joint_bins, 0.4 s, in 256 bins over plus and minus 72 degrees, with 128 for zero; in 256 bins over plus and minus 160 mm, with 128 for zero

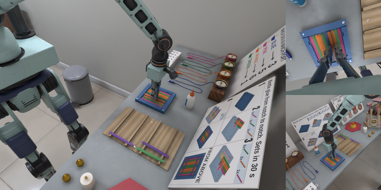R joints -39 60 6 80 -8 42 41, 458 391 34, 0 -1 -100, 13 -99 1, 9. Torso joints 429. Base. Camera 762 -125 606, -42 58 -69, 79 61 3

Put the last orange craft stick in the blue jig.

128 128 128 128 128 128 128 25 128 128 128 128
